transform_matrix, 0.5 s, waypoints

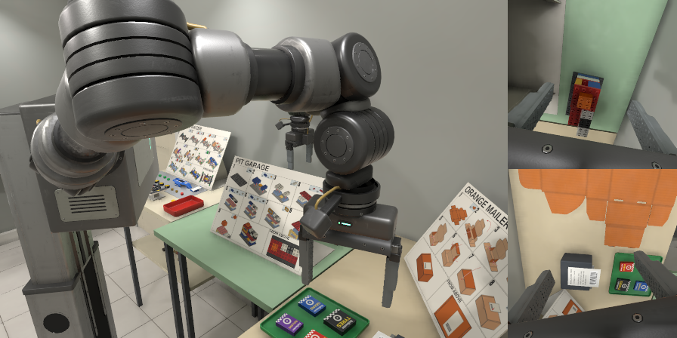R 479 -471 336, 0 0 -100, -83 56 0, 100. L 611 342 245, 0 0 -100, 80 60 0, 93. Base. Camera 318 -863 652, 9 94 -33, 99 -11 -4
right matrix: -0.561 -0.828 0.001 0.479 -0.828 0.561 -0.001 -0.471 0.000 -0.001 -1.000 0.336; gripper: 0.100
left matrix: -0.597 0.802 0.005 0.611 0.802 0.597 0.000 0.342 -0.003 0.004 -1.000 0.245; gripper: 0.093
base: 0.000 0.000 0.000

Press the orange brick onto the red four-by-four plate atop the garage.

right matrix: -0.561 -0.828 0.001 0.479 -0.828 0.561 -0.001 -0.471 0.000 -0.002 -1.000 0.336
left matrix: -0.597 0.802 -0.003 0.600 0.802 0.597 0.002 0.357 0.004 -0.002 -1.000 0.247; gripper: 0.100
